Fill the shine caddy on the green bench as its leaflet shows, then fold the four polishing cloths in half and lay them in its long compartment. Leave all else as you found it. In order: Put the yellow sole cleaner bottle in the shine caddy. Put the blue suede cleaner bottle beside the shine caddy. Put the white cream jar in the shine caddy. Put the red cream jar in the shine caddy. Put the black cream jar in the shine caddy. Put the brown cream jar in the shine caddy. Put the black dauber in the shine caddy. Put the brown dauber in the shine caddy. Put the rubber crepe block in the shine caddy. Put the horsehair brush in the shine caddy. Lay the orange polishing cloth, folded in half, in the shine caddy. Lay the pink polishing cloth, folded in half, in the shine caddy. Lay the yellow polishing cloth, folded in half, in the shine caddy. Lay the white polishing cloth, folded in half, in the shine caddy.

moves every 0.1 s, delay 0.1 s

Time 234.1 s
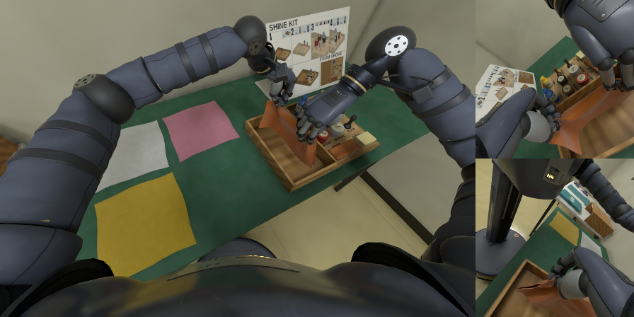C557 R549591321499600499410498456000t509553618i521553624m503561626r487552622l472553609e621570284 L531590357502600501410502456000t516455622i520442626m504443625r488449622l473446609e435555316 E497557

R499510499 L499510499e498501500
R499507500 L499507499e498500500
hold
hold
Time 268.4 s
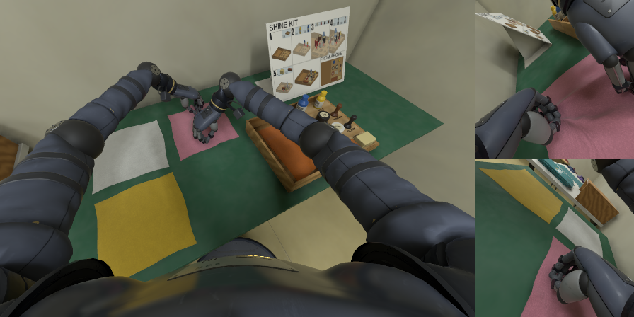C557 R471629353498600499410498457000t516551617i520557623m504557621r488560622l472562610e550583315 L453628391502600501410502457000t516454619i521441624m504439623r487439622l472437609e411573307 E497557

Rt500490506i501501502m500501503r500495500l500494500 Lt504474484i499519492m500508497l500502500
Rt500500502i500499501m500497501r500495500l501494500 Lt505474484i499520491m500508497r500502500
Rt500502501i500497500m500496500r500495500l501494500 Lt505479487i500519492m500506498r500503500l500503500
Rt500503500i500496500m500495500r500495500l500494500
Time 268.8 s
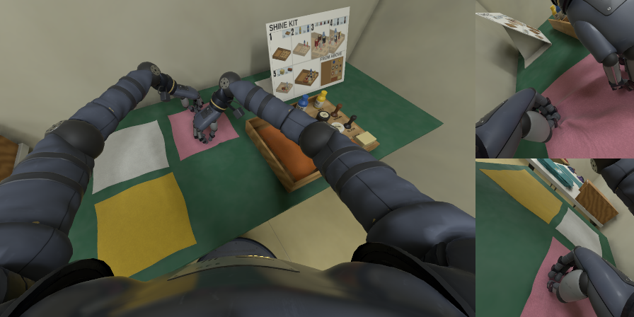C557 R471628353498600499410498457003t515540624i521557625m504558625r488555622l472555610e550583315 L453628391502600501410502457000t514446617i518443623m504444622r487442622l472440609e411573307 E497557

Rt500504500i500496500m500495500r500495500l500495499 Lt501514508i504498502m500497504r500503500l501504500
Rt500505500i500496500m500496500r500495500 Lt501512507i505502501m501500503r500505500l501506500
Rt500505500i500495500m500495500 Lt501510506i504504500m501501502r500505500l500506500
Rt500506499m500495500 Lt501504503i501505500m500505500r500506500l500506500
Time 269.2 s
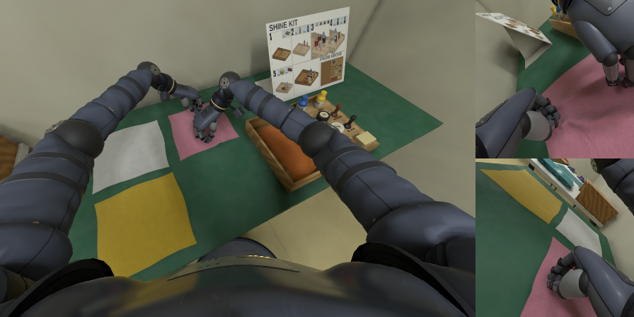C557 R471628353498600499410498457000t515541625i521553625m504553625r488549622l472549609e550583315 L452628392502600501410502457000t514452621i520441625m504443625r487445622l472444610e411573307 E497557

Ri500494498m500495500 Lt500498501i500505500m500505500r500506500l500505500
Rt501512496i499492497m500498498 Lt500497500i500505500m500505500
Rt503530487i498483493m500494496 Lt500496500i500507499m500505500
Rt506544474i497476488m501490493 Li500508499m500506500
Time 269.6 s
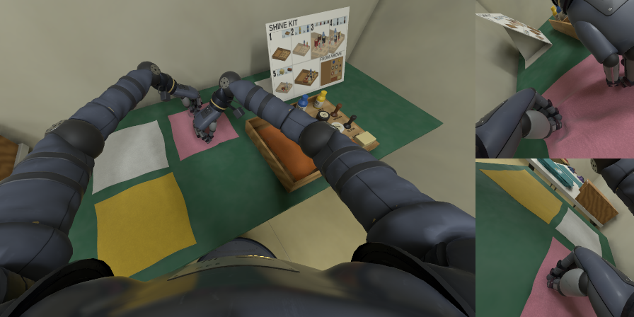C557 R471628353498600499410498457000t515542625i521551626m504549626r488547622l472549609e550583315 L453628392502600501410502457000t515456625i521445626m504448626r487453622l472451610e411573307 E497557

Rt507545472i497474486m501489493 Lt501494498m500502499
Lt503475490i498515494m501509496
Rt508540474 Lt506459478i497523489m501513493
Lt508453471i497527486m502515492
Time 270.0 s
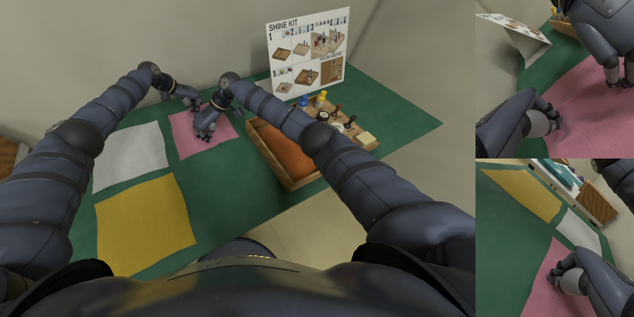C557 R471628353498600499410498457000t513549623i522550626m504550625r488547622l472549609e550583315 L453628392502600502410502457000t514456625i521449626m504450626r487453622l472452610e411573307 E497557

Li498528485
hold
Lt508458473
hold
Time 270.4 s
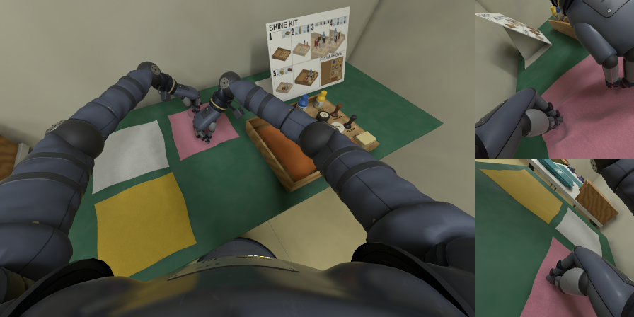C557 R471628353498600499410498457000t513550623i522550626m504550625r488547622l472549609e550583315 L453628391502600501410502457000t513450623i522449626m503452625r487453622l472452610e411573307 E497557

hold
hold
R500500500 L500500500
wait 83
R500499500 L500499500
R500498500
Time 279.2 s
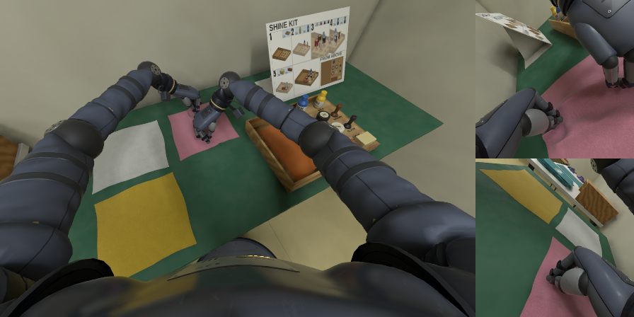C557 R471628353498600499410498457000t513550623i522550626m504550625r488547622l472549609e550583315 L453628391502600501410502457000t513449623i522449626m503453625r487453622l472452610e411573307 E497557

L500498501
R500498500t508538475 L501497501t508461475i496526486l500499500
R501497500t506526485i497484492m500494496r499504500l499504501 L501497500500501500500t506474485i498517492m502507495r500495500l499495500
R501496500500501500500t503507495i499495497m500498498r500505500l499505501 L501497500t504491495i498509496m501503498r500496500l500496500
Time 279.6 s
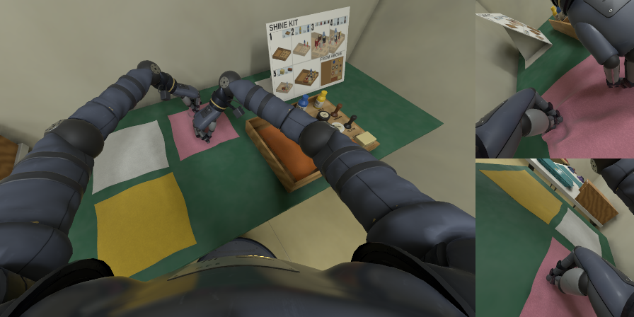C557 R471628353498600499410498457000t514550623i522550626m504550625r488547622l472549609e550583315 L453627391502600501410502457000t513449623i522449626m503453625r487453622l472451610e411573307 E497557

R500496501t501484501i498510499m500510500r500512500l500513500 L500496500t502515501i500491500m501490500r499486501l500490500
R500497501t500489501i499505500m500504501r500505500l500505500 L500496500t503509502i501498500m501496501r500498500l500496500
R500497500t500483501i499510500m500511501r500510500l501508500 L500497500t502516502i500492500m501490501r501492500l500492500
R501497500t500492501i500504501m500504501r500505500 L501497500t500509501i500500499m501496500r501499499l501497500
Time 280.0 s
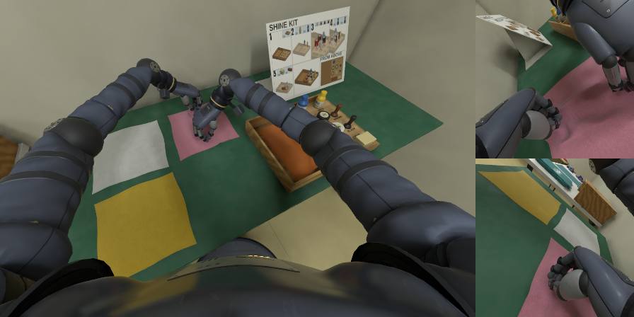C557 R471626354498600499409498458001t514540623i522557625m504557625r487557622l472559609e550582315 L453626391502600501410502457000t515455623i521443626m503447625r486443622l472443610e411572307 E497557

R501497500t500487500i500511500m500512500r500512500l501512500 L501497500500501500500t500513500i500491499m501489500r501491499l501490500
R500497500t501483501i499516500m500516500r500517500l500517500 L501497501t500517500i500485500m500483500r500485500l500485500
R500496500t501477501i499523500m500522500r500523500l498522500 L501497501t500523500i500477500m500478500r500481500l499483501
R500496500500501500500t501474500i499526500m500524500r501519501l500524498 L500497500t500526500i500475500m500477500r500477501l500479500
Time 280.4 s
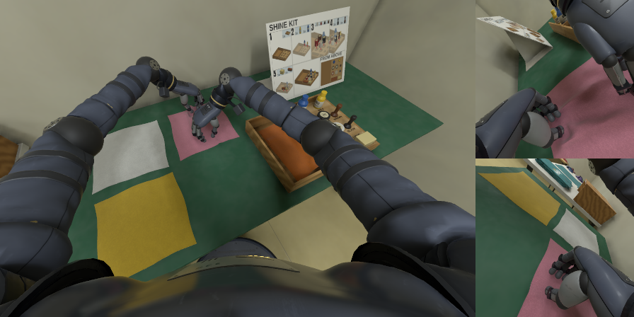C557 R471625354498600499409498458036t515522624i521572626m504572626r487573622l472575610e550582315 L454624392502600501409502458028t515475624i521431626m504431626r488432622l472429610e412571308 E497557

R501497500t500477500i500523500m500522500r500523500l500520495 L500497500t500527500i500474500m500475500r500473500l500478497
R501497500i500514499m500515499l501512496 L500497500m500481500l501484495
R500497500l500506497 L501497500r500488499l501490496
R500497500 Ll500493497
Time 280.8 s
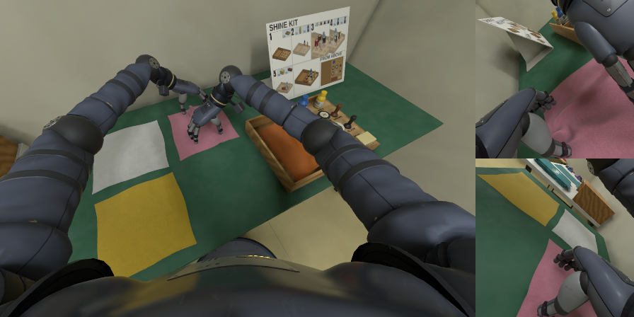C557 R471623354498600499409498458088t515495625i521598626m504598625r487599622l472599605e551581316 L454623392502600501409502458087t515504625i521402626m504403626r487403622l473407608e411571308 E497557

Rt500499500m500501500 L500498500499501501500
R500498500 L500498500
L501498501500500500500
L501499500
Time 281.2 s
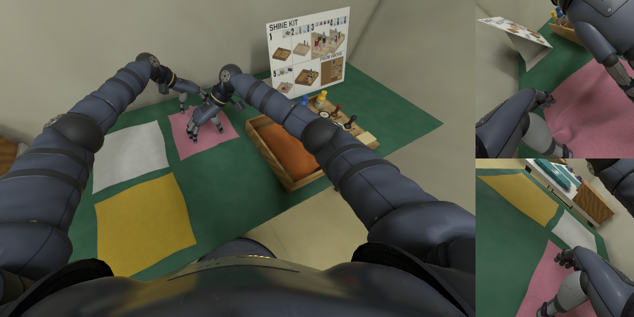C557 R471622354498600499409498458090t515494625i521599625m504599625r487600622l472596606e551581316 L454622392501600500409501459089t515506624i521401626m504401626r487401622l472401605e412570308 E497557

R500500499
hold
hold
hold
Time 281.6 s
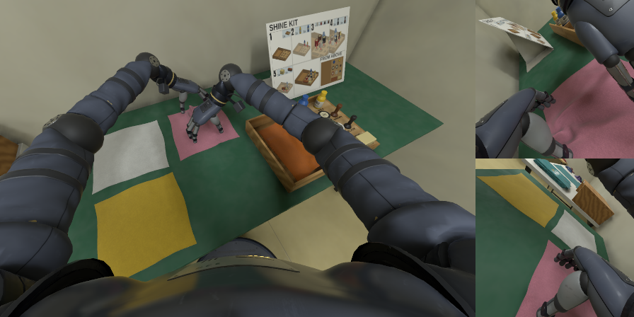C557 R471622354498600499409498458090t515494625i521599625m504599625r487600622l472596606e551581316 L454622392501600500409501458089t515506624i521401626m504401626r487401622l472401605e412570308 E497557

hold
R500501500 L500501500
L500502500
R500502500 L500502500
R500503500 L500502500
R500504500 L500503500
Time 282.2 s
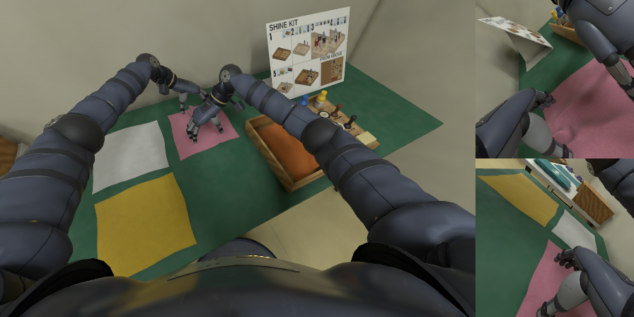C557 R471623354498600499409498458090t515494625i521599625m504599625r487600622l472596606e551581316 L454623392501600500409501458089t515506624i521401626m504401626r487401622l472401605e412571308 E497557

R500504500 L500504500
R500504500 L500505500
R500505499 L501505500
R500505499 L500505499
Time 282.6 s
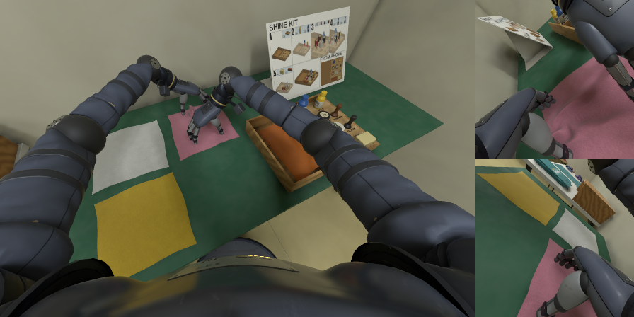C557 R471625354498600499409498458090t515494625i521599625m504599625r487600622l472596606e551582315 L454625392501600500409501459089t515506624i521401626m504401626r487401622l472401605e413571308 E497557

R500505500 L500504499
R500504500 L499504500
R500504500 L500504500
R501504500 L500504500
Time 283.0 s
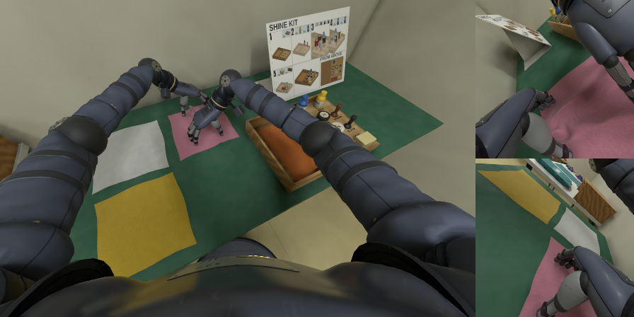C557 R471627354498600499409498458090t515494625i521599625m504599625r487600622l472597606e550583315 L454627392501600500409501459089t515506624i521401626m504401626r487401622l472401605e413572308 E497557

R500503500 L501503500
R500502500 L500502500
R500502500 L500501500
L500502500m500499500
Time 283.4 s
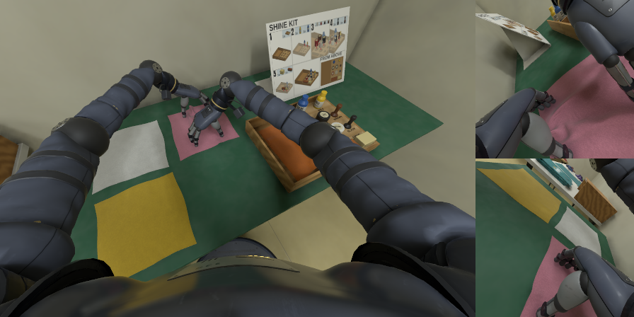C557 R471628354498600499409498458091t515494625i521599625m504599625r487600622l472597606e550584315 L454628392501600501409501458089t515506624i521401626m504401625r487401622l472401605e414573308 E497557

hold
Rt500501499
Rl500503499
hold
R500501500t501502500
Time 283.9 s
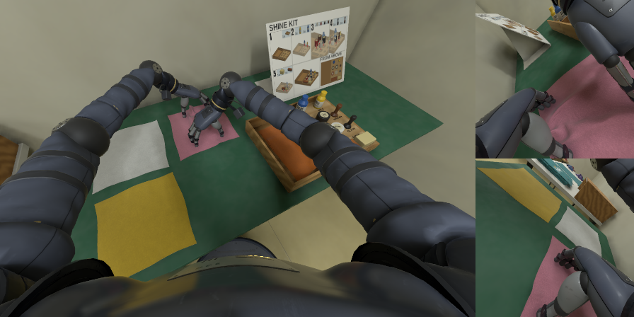C557 R471628354499600500409498458091t515493623i521599625m504599625r487600622l472599605e550584315 L454628392501600501409501458090t515506624i521401626m504401625r487401622l472401605e414573308 E497557

Lm500498500
Rt501505500i500498500m500497500r500498500l500499501 Lt500495501i500501500m500501500r500505500l500504502
R500501500t501505501 Lt500483502i499507501m500504500
Rt501505501 Lt501471502i499513502m500508500
Lt501470500i499514501m500509500r500502500l500502501
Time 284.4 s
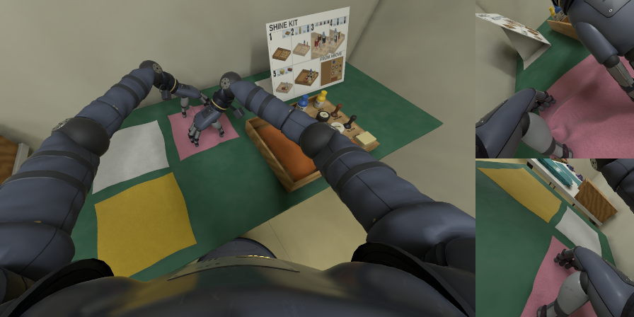C557 R471628354498600499409498458087t515496623i521597625m504598625r487598622l472598606e550584315 L454628392501600501409501458086t515503625i521403626m504402625r488404622l472403606e414573308 E497557

Lt501477499i500509500r500502500l500502501
Rt500505501i500499500r500497500l500498501 Lt501486498m500503500r500503500l500503501
Rt500504500i500498500m500498500r500498500l500499500 Lt501494498i500500499m500503500r500506500l500505502
Rt500505500i500497500m500496500r500498500l500499501 Lt501497499i500501499m500504500r500508500
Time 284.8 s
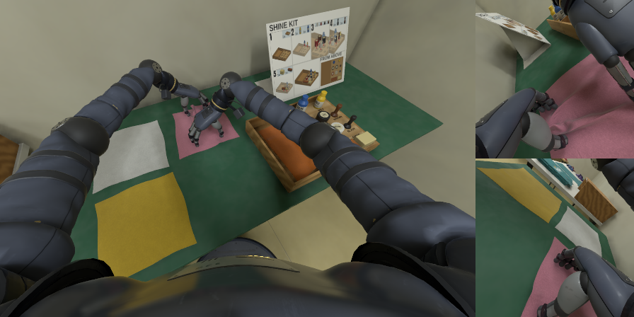C557 R471628354499600500409498458085t515497624i521596625m504597625r487596622l472596607e550584315 L453628392500600500409501458054t515483625i520416627m504411625r488408622l472407608e414573309 E497557

Rt500514501i500494501r500494500l500497501 Lt500503500i500498499m500501500r500504500l500503501
Rt501527500i500487501m500492500r500493500l500497501 Lt500511500i501493499m500497500r500497500l500498499
Rt501526500i500488501r500494500l500496501 Lt500516500i501490500m500494500r500493500l500495498
Rt501517500i500494500r500496500l500497501 Lt500517500m500494500r500494500
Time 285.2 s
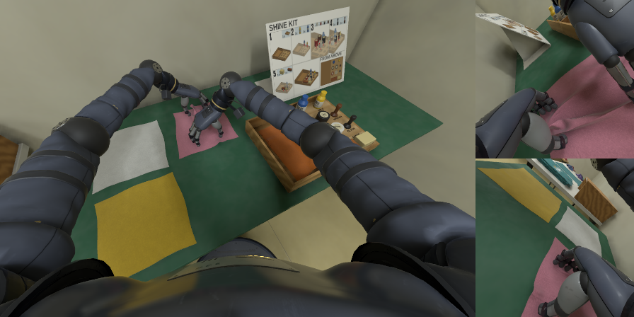C557 R471628354499600500409499458066t515507625i521586626m504591625r487590622l473592608e550583315 L454628392501600501409501459059t514486625i521413626m504411625r488411622l472409609e414573309 E497557

Ri500497499m500494500r500492500l500493501 Lt501516499i500496500
R497503499t500505499i500497499m500494500r500491500l500492501 L497503499t501513498
Rt500504499i500498499r500492500l500493500 Lt501510498
Rm500497500r500494500l500495500 L498502500
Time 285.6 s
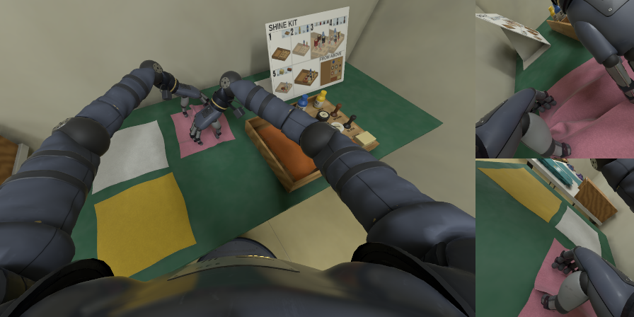C557 R471628354499600500409499458054t515513625i521580625m504584625r488582622l473583610e550583315 L454628392501600501409501459081t515502624i521407626m504406625r488407622l472406607e414573308 E497557

Rt500504500 Lt500494501i500501500m500502500r500504500l500504502
R500502500t500504500l500498500 Lt500485502i500504500m500504500
Rt500503500 Lt500476501i500508500m500507500
Rt500500501i500503500m500502500r500503500l500503500 Lt501465498i499515500m500510500r500502500
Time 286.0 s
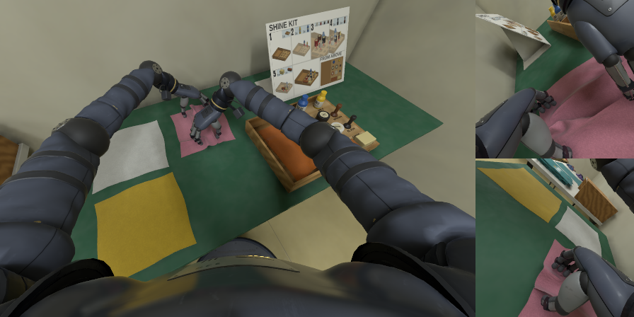C557 R471628354499600500409499458054t515512624i521580625m504582625r488578622l473579609e550583315 L454628392501600501409502459080t515502624i521408626m504405625r488410622l472408608e414573308 E497557

Rt500494500i500508500m500506500r500509500l500510500 Lt502464496i499516500m500510500r500503500l500502500
Rt500491500i500510500m500509500r500513500l500511499 Lt502476496i500511499m500510499r500508500l500507500
Rt500491499i500508500r500511499 L502502501t501491498i500510498m500512499r500515500l500515500
Rt500490499m500504500l500505499 L500502500t499502501m500510500r500516500l500515500
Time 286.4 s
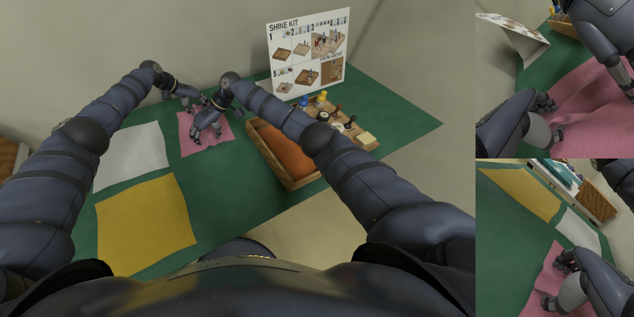C557 R471628354498600500409498458064t515510625i521589625m504589625r487588622l473589609e550584315 L454628392501600501409501459029t517466621i520423625m504420624r488416622l472415609e414573309 E497557

Rt500490499r500502500 Lt499506502i500505500
Rt500490500 Lm500504500r500507500l500506500
R501502501t501492500 Lt499505501m500504500r500504500l500504500
Lr500504500l500503500
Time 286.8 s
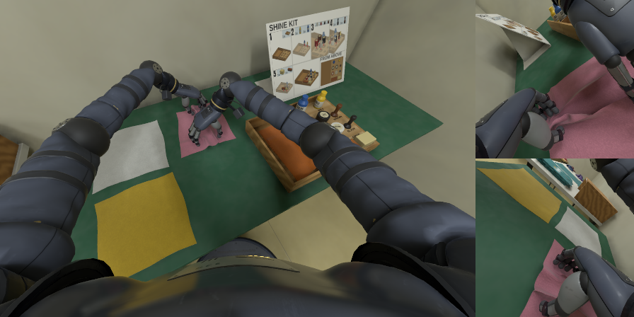C557 R471628354498600500409498458074t515502624i521591625m504591625r487592622l473591608e550584315 L454628392501600501409502458027t516470623i520429625m504428625r488431622l472429609e414573309 E497557

Rt501497500i500499500r500497500l500499500 Lt499503501
Rt501510501i500494501m500497500r500493500l500496501 Lt500508502i501496501m500496501r500496501l500497501
Rt501522500i500488501m500494500 Lt499517502i501488501m500488501r500486501l500487501
Rt502532498i500484500m500492500 Lt499523501i500483500m500483500r500480500l499480500
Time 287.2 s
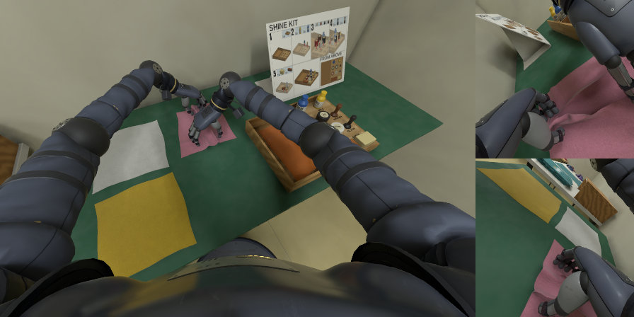C557 R471628354499600500409499458071t515503625i521588626m504590625r487587622l473586610e550583315 L454628392501600501409502458030t515473624i521427625m504427625r488431622l472428610e414573309 E497557

Rt502528497i500488499m500493499r500498500l499501499 Lt500523500i500484500m500486500r500486500l501485499
Rt501518497i500492499m500492500r500493500l499496499 Lt500521499i500492500r500490499
Rt500508498i500493499m500489500r500486500l499489498 Lt501517499i500498500r500495499l501497499
Rt499500500i500495499r500487500l499489498 L497502500t500514499
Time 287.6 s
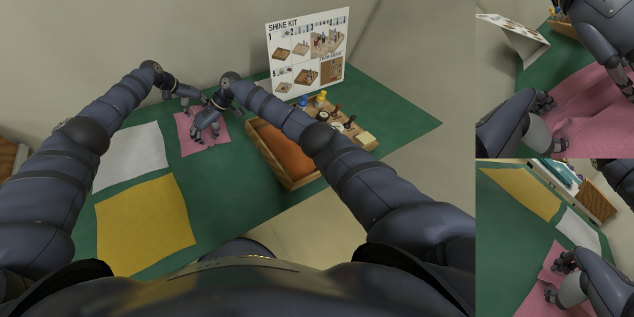C557 R471628354498600499409498458033t516529623i521573625m504580625r487581622l473580611e550584315 L454628392501600501409501459068t515494624i521410626m504411625r488412622l472411609e414573309 E497557

Rt500497501i500497500m500492500r500490500l500492499 L499502500t500508499
Rt500496501r500494500l500496500 Lt500492501i500501500m499502500r500504500l500503500
Rt500496501r500496500l500497500 Lt501475500i500507500m499506499
Rm500497500l500498500 Lt502461497i500515500m500510499
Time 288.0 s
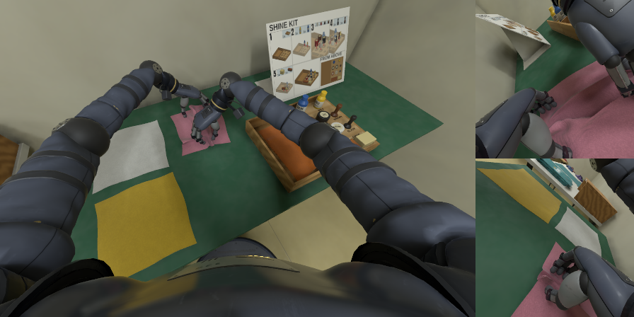C557 R471628354498600499409498458028t516528623i521569625m504573625r487568622l473570609e550584315 L454628392501600501409502459075t515501624i521411626m504410625r488412621l472411609e414573308 E497557

Rt499492501i500504500m500502500r500504500l500503501 Lt503449490i499522498m500513499r500502500l500501500
Rt499485501i500512501m500510500r500513500l500511501 Lt503461489i500520496m500514498r500508500l500507500
Rt499480501i500517500m500515500r500515500l500519500 Lt501483494i500517496m500515498r500516500l500516500
Rt500479501i500514500r500514500l501514499 Lt499503502i500508498m500512499r500517500l500517500
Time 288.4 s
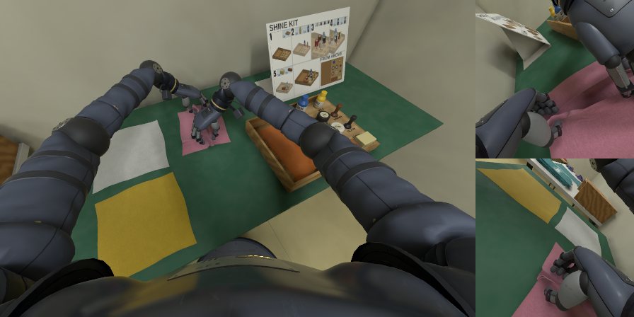C557 R471628354498600499409498458034t515525623i521573625m504575625r487572622l472573610e550584315 L454628392501600501409501459012t518454617i520431624m504424624r488417622l472415609e414573309 E497557

Rt500480500r500510499 Lt498513506i500500501m500506501r500513500l500512500
Rt500483500l500503499 Lt498513506m500502502r500508500l500508500
Rt500486499r500503500 Lt499510504i500498502r500505500
Rt500491499i500498500m500498500r500499500l499500500 Lt499506502i500498501
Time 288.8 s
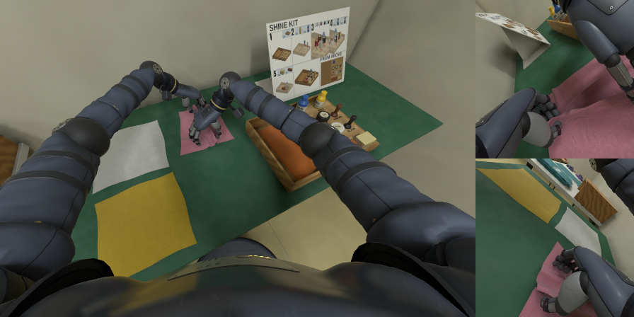C557 R471628354498600499409498458064t515508624i521587625m504587625r487587621l473588609e550584315 L454628392501600501409501458011t516462621i521437623m504435624r488435622l472433609e414573309 E497557

Rt500505500i500497500r500494500l500495500 Lt500509502i500494501m500495501r500496501l500496501
Rt501521500i500491500m500496500 Lt500518502i500485501m500486501r500485501l500488501
Rt502535496i500485499m500493499 Lt500524502i500480501m500481501r500479500l499480500
Rt502537494i500485499m500492499r500498500l500499500 Lt500523501i500483501m500483501l500485500
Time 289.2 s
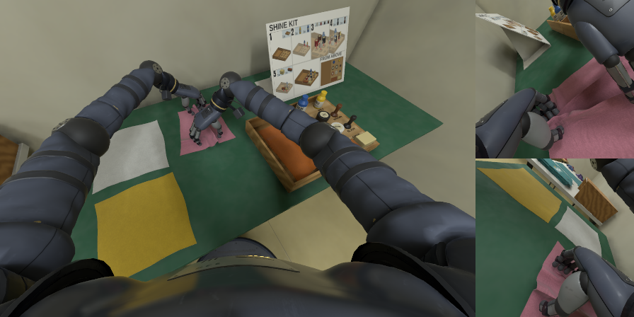C557 R471628354499600500409499458064t515506624i521583625m504585625r487583621l473584609e550584315 L454628392501600501409501458025t515471623i521430625m504430625r487431623l472430610e414573309 E497557

Rt502524495i500489499m500491499r500493500l500493500 Lt500519500i500491500m500489500r500491499l501492499
Rt500505499i500493499m500491499r500488500l500488500 Lt500516499i500498500m500496500l501496499
Rt499495503i500496500m500492500r500488500l500488500 Lt500512499
Rt499493503 Lt500507499i500502500m500503500r500501500l501500500
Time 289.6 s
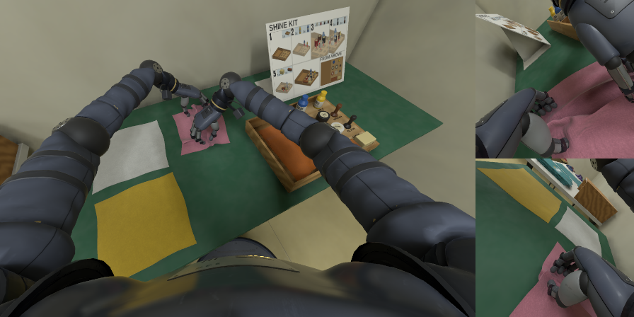C557 R471628354498600499409498458018t516538620i521568624m504574624r487573621l472575609e550584315 L454628392501600501409501459065t515494624i521414625m504413625r487415622l472413609e414573309 E497557

Rt499490503i500504501m500501501r500501500l500501501 L499502500t500488500i500505500r500504500l500504500
Rt499483503i500511501m500507501r500510500l500510501 Lt501467497i500513499m500507499
Rt499478502i500515501m500511501r500513500l500514500 Lt503452490i500521497m500512498
Rt500479501i500514500m500510500r500511500l500511499 Lt504458488i500520496m500514498r500505500l500504500
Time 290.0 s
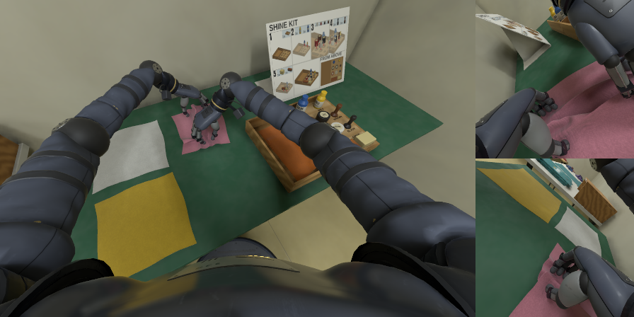C557 R471628354498600499409498458027t515530623i521570625m504574625r487573622l472575610e550584315 L454628392501600501409501458054t515487624i521420625m504416625r487418622l472417609e414573309 E497557

Rt500480500i500510500m500507500 Lt502480493i500515497m500513498r500511500l500510500
Rt500483500i500507500 Lt499501502i500506500m500509500r500514500l500513500
Rt500485500m500501500 Lt498511506i500501501r500512500l500511500
Rt500490500i501500500m501497500r500499500l500498500 Lt498511506r500507500l500507500
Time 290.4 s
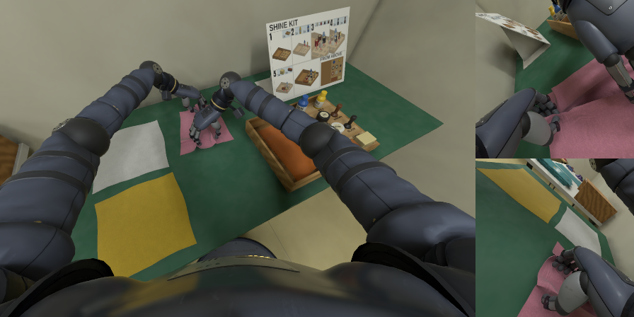C557 R471628354498600499409498458058t515512624i521585625m504585625r487583622l472586609e550584315 L454628392501600501409501458002t518452616i521437623m504432623r487428622l472426609e414573308 E497557

Rt500508500i500497500m501498500r500497500l500496500 Lt499514505i500495501m500497501r500499500l500500501
Rt501526497i500489499m500494499 Lt499520504i500487502m500490502r500490500l500491500
Rt503542490i499481498m500491498 Lt499524503i500482502m500486502r500485500l500485500
Rt504543487i499480497m500489498r500498500l500499500 Lt499522501i500483501m500487501r500488500l501488499
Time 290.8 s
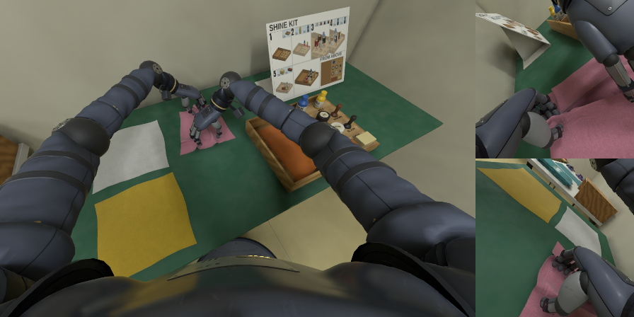C557 R471628354499600500409499459045t515520624i521579625m504581625r487581622l472582609e550584315 L454628392501600501409501458026t516471623i521431625m504428625r487428622l472426610e414573309 E497557

Rt502522493m500489499r500492500l500493500 Lt499518500i500487500m500490500l501493499
Rt499500502i500494499m500492500r500489500l500490500 Lt500515500i500495500m500494500
Rt498488507i500500501m500495501r500489500l500490500 Lt500511500i501500500m500496500l500499500
Rt498488506i500501501r500493500l500493500 Lt500502500i500504500m500501500r500501500l500502500
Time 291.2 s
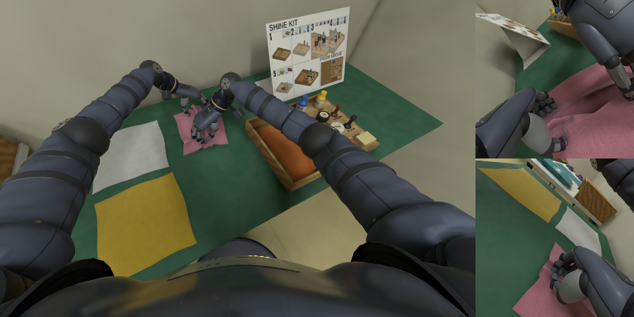C557 R471629354498600499409498458002t518550615i520564623m504571624r487574622l472575609e550584315 L454628392501600501409501459056t515488624i521417625m504417625r487419622l473417609e414573308 E497557

Rt499487505i500505502m500501501r500499500l500499500 Lt501488500i500504500r500503500l500504500
Rt499481504i500510502m500506501r500507500l500507500 Lt502472496i499510499m500506499
Rt499477503i500513501m500509501r500512500l501511500 Lt503458489i499517497m500511498
Rt499480502i501512501m500509501l501510500 Lt503463489i500517497m500511498r500503500l500503500
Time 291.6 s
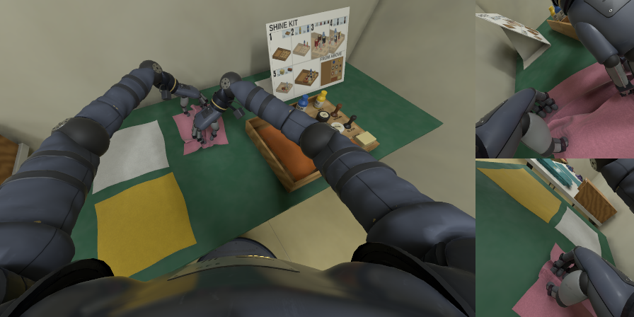C557 R471628354498600499409498458021t516533623i521568625m504571625r487570622l472572609e550584315 L454628392501600501409501458047t515483624i521422625m504419625r487421622l473420609e414573309 E497557

Rt499482501i501510500m500506500 Lt501484495m500509499r500507500l500507500
Rt499484501i500504500m500502500 Lt499503503i500504500m500506500r500510500l500509500
Rt499485500i500501500 Lt498511506i500500501m500503501r500509500l500509500
Rt500487500i500499500 Lt499512506i500498501r500507500l500506500
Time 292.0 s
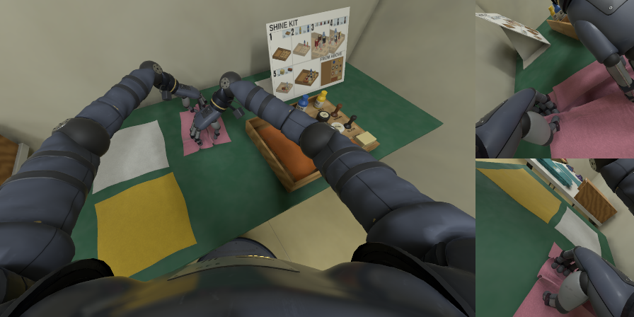C557 R471628354498600499409498458049t515517624i521581625m504580625r487580622l473582609e550584315 L454628392501600501409501458004t517453617i521437623m504431623r487430622l473428609e414573309 E497557

Lt499509504m500501501l500504500
Ri500499500 Lt500506502i500497501r500503500l500503500
Rt500494500 Lt499519503i500488502m500492502r500490500l500490500
Rt500504500i500497500m500499500r500495500l500495500 Lt499522502i500485501m500486501r500489500l500485500
